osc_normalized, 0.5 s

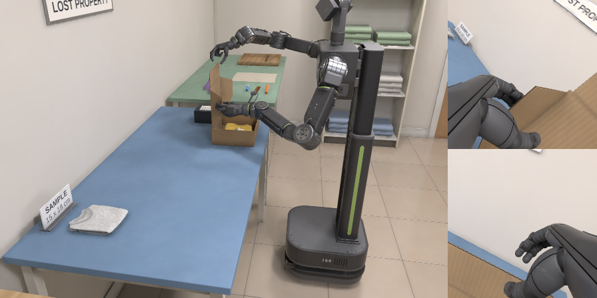R 635 -38 392, 29 37 -88, 95 1 32, 35, tips 13 15 104, 20 63 105, 5 63 105, -9 34 56, -18 33 50. L 578 151 223, 79 -61 0, -61 -79 0, 35, tips 13 -16 105, 19 -64 105, 5 -63 105, -8 -34 56, -18 -33 50. Base. Camera 227 1909 821, 17 -89 -42, -98 -19 -1

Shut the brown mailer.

[0.048, 0.131, -0.187, -0.092, -0.021, -0.021, 0.12, 0.000, 0.000, 0.000, 0.000, 0.000, 0.000, 0.000, 0.000, 0.000, 0.000, 0.000, 0.000, 0.000, 0.000, 0.000, -0.001, 0.002, 0.000, 0.000, 0.000, 0.000, 0.13, 0.000, 0.000, 0.000, 0.000, 0.000, 0.000, 0.000, 0.000, 0.000, 0.000, 0.000, 0.000, 0.000, 0.000, 0.000, 0.000, 0.000, 0.000]
